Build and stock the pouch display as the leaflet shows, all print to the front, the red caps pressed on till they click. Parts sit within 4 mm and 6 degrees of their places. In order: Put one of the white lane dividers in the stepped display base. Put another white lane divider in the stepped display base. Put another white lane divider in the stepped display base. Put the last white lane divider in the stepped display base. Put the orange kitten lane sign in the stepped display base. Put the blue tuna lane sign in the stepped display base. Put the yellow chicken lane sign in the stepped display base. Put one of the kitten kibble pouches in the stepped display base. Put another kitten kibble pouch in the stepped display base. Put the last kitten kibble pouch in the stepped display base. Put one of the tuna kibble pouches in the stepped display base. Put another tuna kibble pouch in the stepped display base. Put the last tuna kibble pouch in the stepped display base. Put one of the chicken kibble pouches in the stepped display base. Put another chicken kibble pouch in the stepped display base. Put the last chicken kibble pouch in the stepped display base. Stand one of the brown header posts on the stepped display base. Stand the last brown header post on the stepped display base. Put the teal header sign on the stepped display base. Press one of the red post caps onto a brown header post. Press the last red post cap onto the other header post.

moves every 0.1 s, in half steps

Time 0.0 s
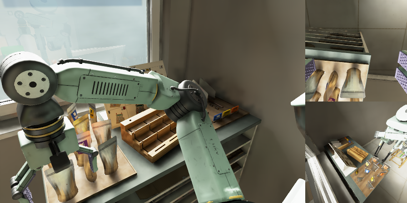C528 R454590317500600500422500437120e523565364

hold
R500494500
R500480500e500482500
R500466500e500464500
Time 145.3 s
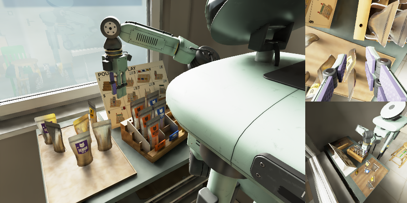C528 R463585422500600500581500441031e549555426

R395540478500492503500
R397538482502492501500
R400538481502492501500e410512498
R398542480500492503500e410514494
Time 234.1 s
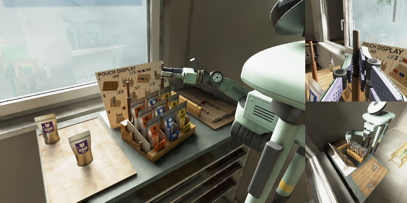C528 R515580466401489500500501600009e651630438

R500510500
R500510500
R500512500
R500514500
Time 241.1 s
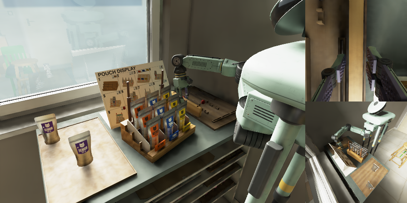C528 R548637499516595475417500444033e613580464

hold
hold
hold
hold
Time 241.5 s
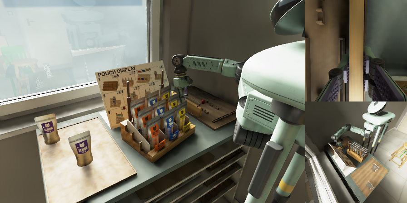C528 R548637499516595475417499444018e613580464

hold
hold
hold
hold
R500492500
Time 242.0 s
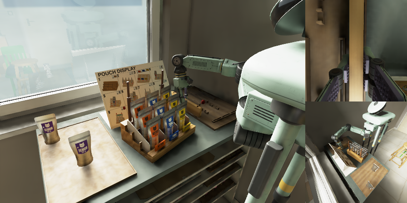C528 R548637499516595475417499444017e613580464

R500480500500502500500
R500452500500506500500
R500426500500512500500e490462493
R500402500501520498500e489450487
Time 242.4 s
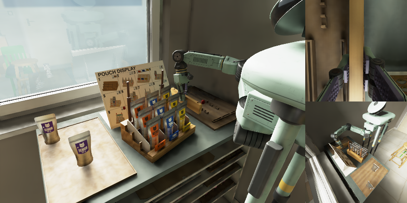C528 R548628499515596474415499448017e613576463

R498392499501528498500e490446483
R497386500504534501500e493444480
R499386502508536503500e499444474
R499388502514536508500e511444468
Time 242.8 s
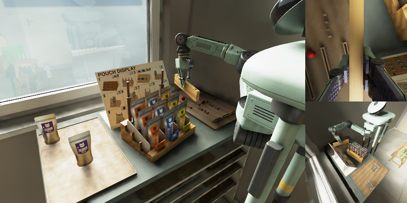C528 R548606499508596475405500468017e611564459

R499388502519534509500e514442463
R497390498522534511500e516454467
R489390492522534514500e518466471
R477398484521534518500e519478477
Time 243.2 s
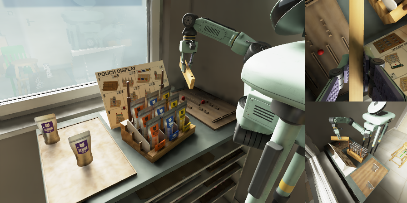C528 R547583499496599489400495492017e615555453

R462400470520534520500e514482481
R450418453511534518500e500496497
R436430441500534517500
R428452433485532514500e469496509
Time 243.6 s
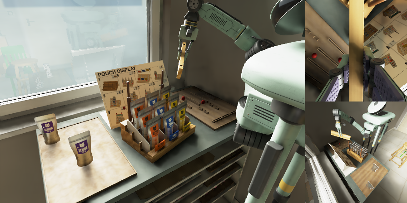C528 R537565490481598500403482516017e615552451

R424468427479532509500e458500514
R419482421476532505500e454502516
R419492421476532502500e450506518
R419496421474534498500e445506517
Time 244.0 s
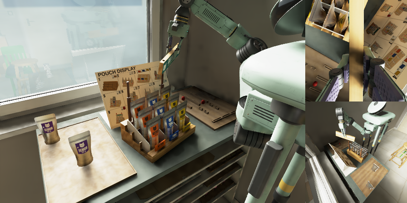C528 R521561474477597491410482540017e606552453

R419500421472534494500e433510521
R421502422477534491500e433504513
R422506423481534491500e432508512
R429508428488528493500e442502505
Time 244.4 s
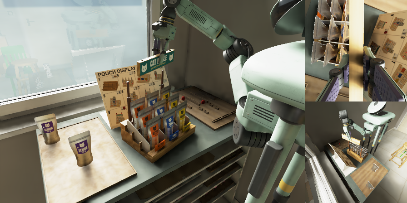C528 R507561460478596481420494560017e592553456

R437510437492522494500
R456512458495512496500
R474514474
R490510490
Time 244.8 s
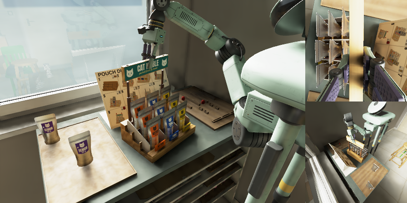C528 R495564448479596479429500570017e585552456

hold
hold
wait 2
R500500503500502500500
R502500504
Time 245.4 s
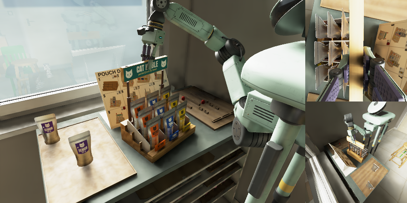C528 R495564448479595479429500571017e585553456

R502504504498502499500
R503508502
R502510501
R500510500
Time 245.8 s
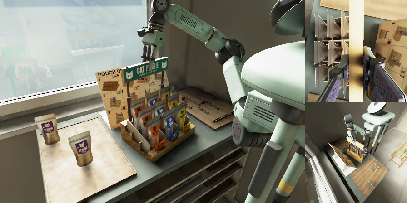C528 R495566449479595478430501571017e585554457

R498508499
hold
R500500500
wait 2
R500514500
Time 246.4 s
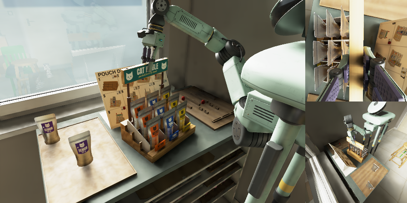C528 R495567449479595478430501571017e586554457

R500530500
R500546500
R501550498
R500554500e519520511
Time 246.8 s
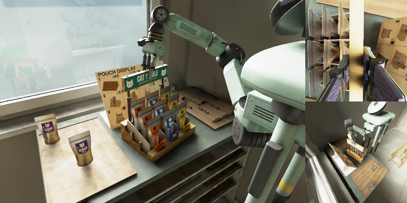C528 R495577448479595478430501571017e588558460

R502550501
R502534501
R500520500
R500510500
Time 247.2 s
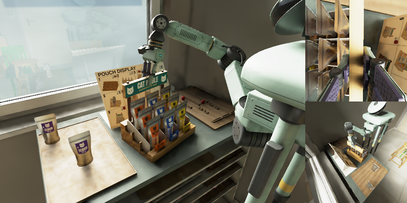C528 R495583448479595478430501571017e590561461

hold
hold
hold
R500498500500500500516
hold
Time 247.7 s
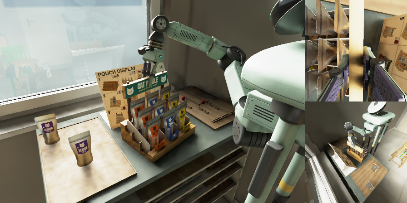C528 R495584448479595478430501571019e590562461

hold
hold
hold
hold
R500498500
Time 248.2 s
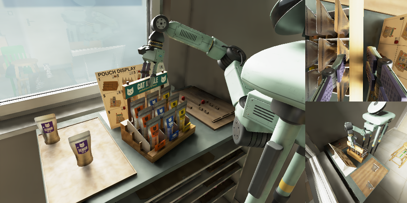C528 R495583448479595478430501571033e590562461

R500490500
R500476500
R500460500
R504436505
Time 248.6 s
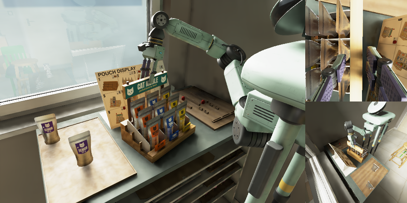C528 R495580449479595478430501571033e589560460

R512412514
R527414534503502500504e495462476
R547442561e513476485
R562480582501504498500e531500498
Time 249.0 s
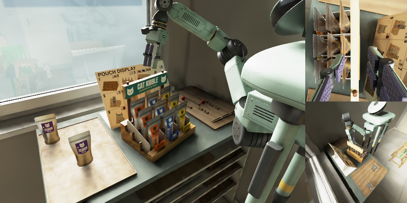C528 R500563455479596480430500572037e588553457

R567512591e540518509
R566538590501504498500e547530514
R562550585e548534515
R560556581502502497500
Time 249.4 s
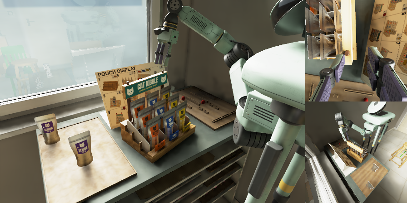C528 R513569474479596480432500573037e597559459

R558560580502502497500
R558564577
R559568578501504498500
R558570577e537536507
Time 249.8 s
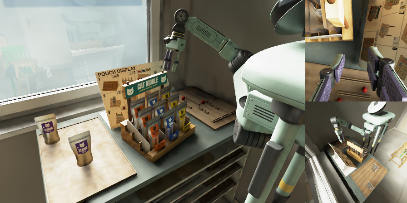C528 R525582490480596481433501574037e605568462

R556570576504504498500
R556570573e533522499
R554574572501504498500e530516497
R553576570501504498500e523520499
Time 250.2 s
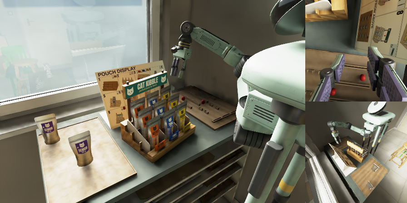C528 R537597505481596482435501576037e612573462

R549578568e519536504
R547586564504502498500e513540509
R547590561
R540592551501504498500
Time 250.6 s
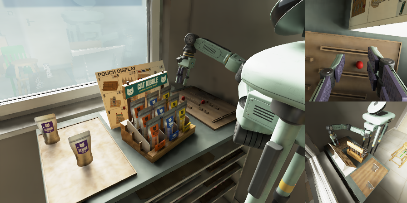C528 R546613518481597484436501577037e615581464

R533596544501504498500
R522584528e513540502
R511562515e509526501
R504534505e510514497
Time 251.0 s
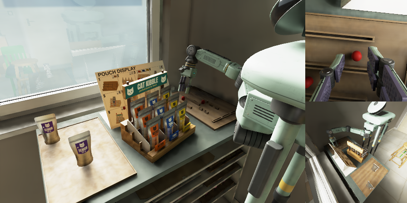C528 R551630525482597484437501578037e617589465

hold
hold
hold
hold
R500500500
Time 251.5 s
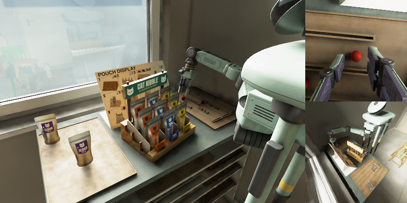C528 R551632525482597485437501578037e617590465

R500506500
R502514501
R502526501500502500500
R500534500
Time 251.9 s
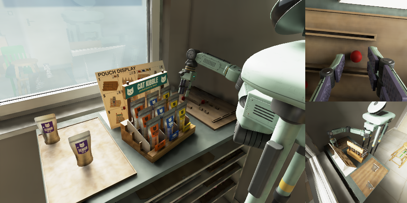C528 R551636525482597485438501578037e618591465

R500536500
R500528500
R500516500
R500506500502500501500
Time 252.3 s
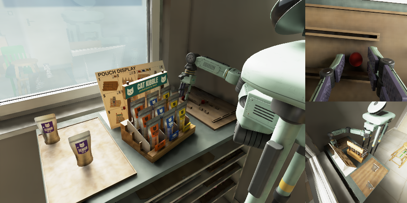C528 R551641525482597485438501578037e618595465

hold
hold
R500500500500500500462
hold
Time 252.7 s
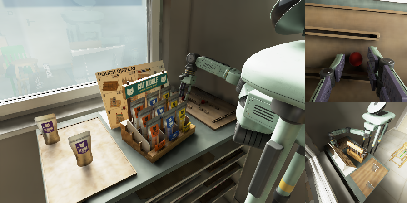C528 R551641525481597485438500578037e619595465

hold
hold
hold
hold
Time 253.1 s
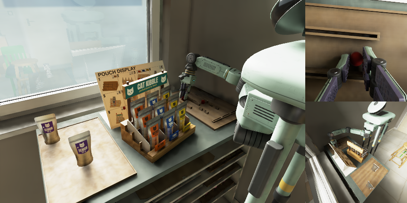C528 R551641525481597485438500578020e619595465

hold
hold
hold
hold
R500494500
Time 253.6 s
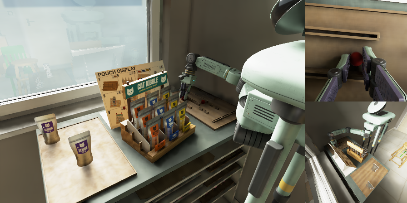C528 R551641525481597485438500578020e619595465

R500484500
R498456499e492470501
R498430499
R496406495500498500500
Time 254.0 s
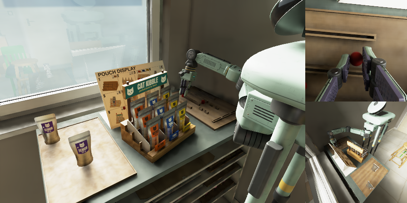C528 R551633525481597485438500578020e618590465

R493392490
R482392477e477440498
R472394467498498499500
R464400454500496500500
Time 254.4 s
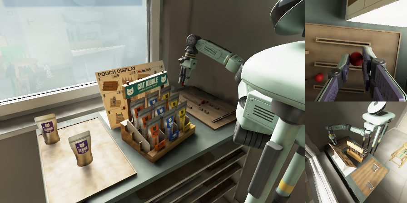C528 R548611521482597485437500578020e614579464

R457410447500496500500
R452418440e481454491
R447420434498498499500e478452489
R445426433500498500500e478458489
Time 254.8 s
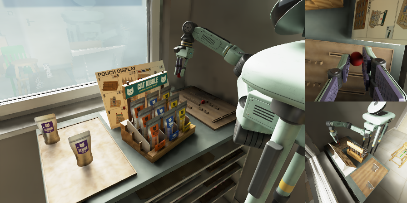C528 R539593509482597485436500576020e610570462

R441430428499496502500e474462491
R440436426e471464492
R439440424e470464490
R438442422500498500500e465464490
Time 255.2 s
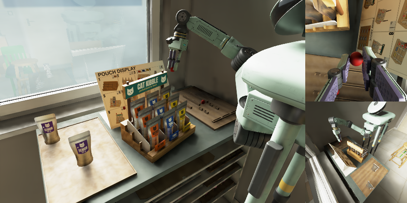C528 R527580494482597485434500575020e605562460

R438446422500496500500e464466488
R436448421e459466488
R434448420500498503500e461464486
R434448420502498504500e459468485
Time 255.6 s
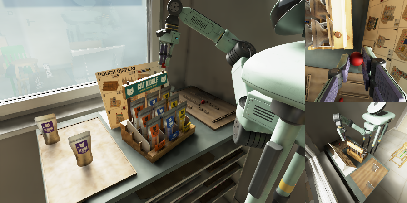C528 R514569477482597485433499574020e597554457

R436450421504498505500e455484494
R436452418505496506500e452488495
R434454417504496508500e451480489
R432460416e446476483
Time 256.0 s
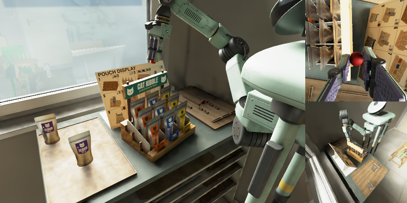C528 R501559461479597488431494572020e587550455

R431464415e432486485
R431474415499498502500e425496490
R431486415497496500500e427500489
R431508415e435502490
